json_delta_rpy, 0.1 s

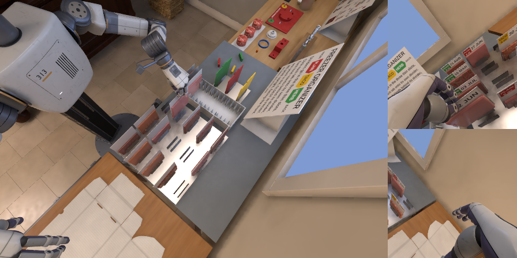R 450 -402 465, 0 0 -100, 100 0 0, 96, tips 15 -12 123, 21 106 124, 4 106 125, -13 107 122, -28 104 102. L 517 161 223, 5 -3 -100, -95 30 -6, 0, tips 15 -42 124, 23 -53 124, 6 -52 125, -10 -42 56, -22 -41 51. Base. Camera 730 -208 906, -12 33 -94, 93 37 1

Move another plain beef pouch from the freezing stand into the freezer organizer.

{"left": {"position": {"x": 5.6, "y": 20.4, "z": 1.0}, "rotation": {"roll": -1.0, "pitch": 0.1, "yaw": 0.0}, "ring": {"ring_x": -0.9, "ring_y": -1.7, "ring_z": -0.8}}}
